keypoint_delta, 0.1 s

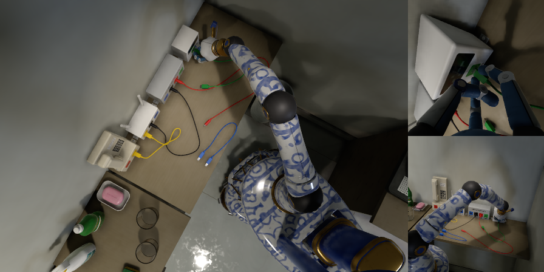R -39 1309 504, -55 79 26, 69 61 -39, 22, tips 0 29 102, 14 5 148, -13 6 148. Base. Camera 1360, -1 99 11, 100 1 0

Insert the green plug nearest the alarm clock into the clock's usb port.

R511502494511508494489489507t500500501i485496493m514494493 B500500500
